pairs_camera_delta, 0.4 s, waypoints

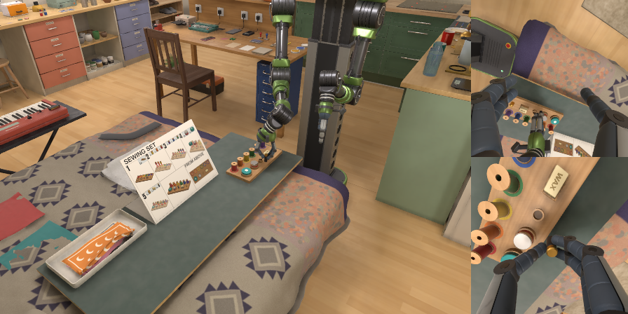R 146 -7 1703, 1 83 56, 100 -3 2, 7, tips 0 -12 145, 12 12 146, -12 12 146. L 381 -105 1540, 0 83 56, -25 54 -80, 100, tips 0 59 146, 12 -58 146, -12 -58 146. Base. Camera 1042, -1 -83 -56

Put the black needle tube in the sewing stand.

R: position x=-18 y=-14 z=+28 rotation rx=+0.1 ry=+0.9 rz=+0.6 grip=-7 thumb thumb_x=+0 thumb_y=+2 thumb_z=-1 index index_x=+0 index_y=-1 index_z=-1 middle middle_x=+0 middle_y=-3 middle_z=-1 | L: position x=+0 y=+0 z=+0 grip=+1 thumb thumb_x=+0 thumb_y=+0 thumb_z=+0 index index_x=+0 index_y=+0 index_z=+1 middle middle_x=+0 middle_y=+0 middle_z=+1 | base forward=+0 left=+0 turn_left=+0.0
